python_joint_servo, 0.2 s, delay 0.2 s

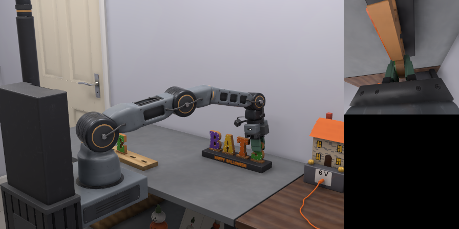R joints 18 72 31 -8 73 -107, 674 -232 89, 1 -15 -99, 100 1 1, 16. Torso joints 544. Base. Camera -773 -1086 679, 71 65 -26, 67 -74 -2
arm.servo_j([0.322, 1.265, 0.541, -0.146, 1.277, -1.859])
arm.gripper.move(0.016)
torso.move(0.544)
base.move(0.000, 0.000, 0.000)

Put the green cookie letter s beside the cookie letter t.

arm.servo_j([0.321, 1.264, 0.543, -0.149, 1.276, -1.858])
arm.gripper.move(0.029)
